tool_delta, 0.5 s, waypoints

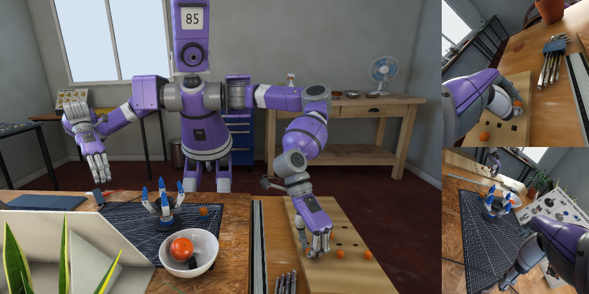R -408 308 711, -1 100 0, 63 1 -77, 96, tips 15 -12 123, 21 106 124, 4 106 125, -13 107 122. L 204 446 484, 0 100 0, -41 0 91, 8, tips 15 -35 124, 24 -58 125, 6 -57 125, -10 -40 64. Base. Camera 479, -1 32 95, 100 4 0

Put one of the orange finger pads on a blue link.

R500500500t500500500i500500500m500500500r500500500 L521524463499501510492t501491497i499506498m500505498r500500494
